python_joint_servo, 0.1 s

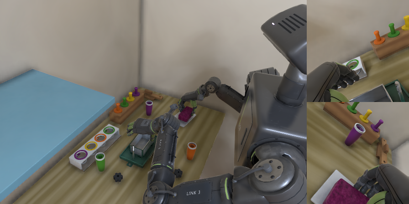R joints -26 26 37 124 37 -74 2, 309 -455 59, 0 0 -100, 97 -25 -1, 48, tips 16 14 124, 21 77 126, 4 77 126, -13 76 121, -28 90 109. L joints 47 -1 -76 91 4 -76 79, 462 -169 94, 15 -26 -95, -97 12 -19, 82, tips 15 2 125, 21 -95 126, 4 -96 126, -13 -96 122, -27 -94 107. Torso joints 426. Base. Camera 217 567 817, 22 -79 -58, -95 -30 5
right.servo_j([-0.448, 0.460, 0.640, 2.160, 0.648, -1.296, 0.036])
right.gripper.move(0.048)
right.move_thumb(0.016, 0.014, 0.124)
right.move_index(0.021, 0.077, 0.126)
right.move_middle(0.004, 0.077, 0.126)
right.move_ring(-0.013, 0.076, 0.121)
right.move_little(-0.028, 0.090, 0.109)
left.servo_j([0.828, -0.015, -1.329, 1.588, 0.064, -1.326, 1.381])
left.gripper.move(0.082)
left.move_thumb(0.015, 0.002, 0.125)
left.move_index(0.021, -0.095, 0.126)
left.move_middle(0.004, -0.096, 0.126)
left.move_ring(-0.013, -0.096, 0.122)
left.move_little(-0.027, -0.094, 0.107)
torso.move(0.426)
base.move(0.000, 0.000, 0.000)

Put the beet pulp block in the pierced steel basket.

right.servo_j([-0.376, 0.502, 0.595, 2.262, 0.625, -1.434, 0.136])
right.gripper.move(0.033)
right.move_thumb(0.015, 0.025, 0.123)
right.move_index(0.021, 0.071, 0.125)
right.move_middle(0.004, 0.073, 0.125)
right.move_ring(-0.012, 0.076, 0.122)
left.servo_j([0.838, 0.056, -1.349, 1.713, -0.036, -1.375, 1.403])
left.move_thumb(0.015, 0.003, 0.125)
left.move_ring(-0.013, -0.097, 0.121)
left.move_little(-0.028, -0.097, 0.106)
